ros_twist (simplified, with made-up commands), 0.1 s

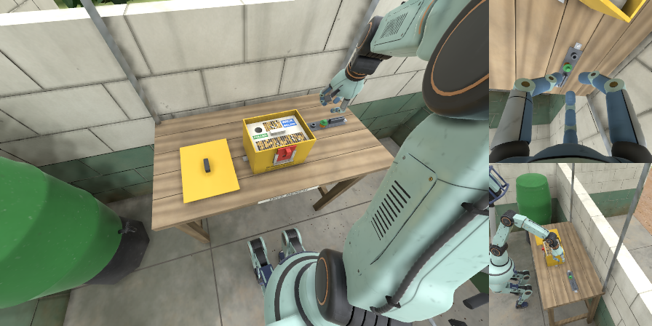R 470 -258 202, 28 -14 -95, 95 -8 29, 30, tips 0 -23 147, 20 11 147, -20 11 147. Base. Camera 50 193 602, 52 -14 -84, -25 -97 0

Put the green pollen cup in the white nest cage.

twist: {linear: {x: 0.131, y: -0.165, z: -0.096}, angular: {x: 0.29, y: 0.44, z: -0.10}}
gripper: {position: 0.030}
thumb: {thumb_x: 0.000, thumb_y: 0.000, thumb_z: 0.000}
index: {index_x: 0.000, index_y: 0.000, index_z: 0.000}
middle: {middle_x: 0.000, middle_y: 0.000, middle_z: 0.000}
cmd_vel: {linear: {x: 0.000, y: 0.000}, angular: {z: 0.00}}
